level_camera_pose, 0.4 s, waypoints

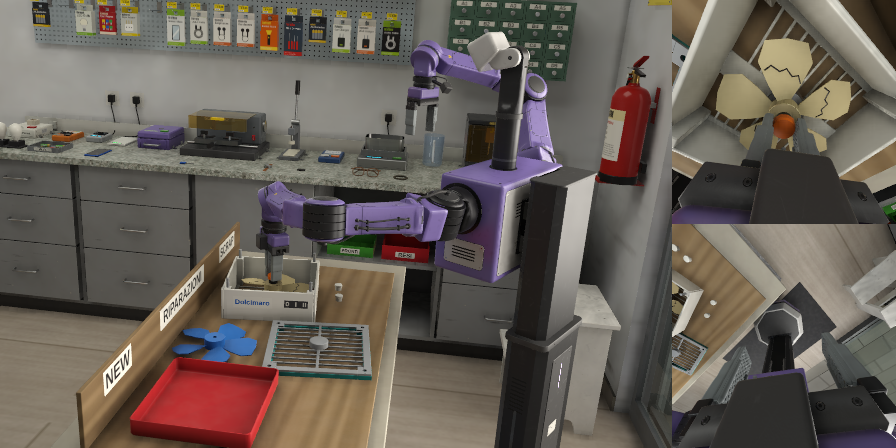R 267 336 2001, 0 100 0, 66 0 75, 94. L -135 693 1691, 0 100 0, -46 0 89, 28. Base. Camera 787, 1 31 95, 100 -5 0
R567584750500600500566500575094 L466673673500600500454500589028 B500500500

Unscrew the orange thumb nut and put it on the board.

L466673673500600500433500574001
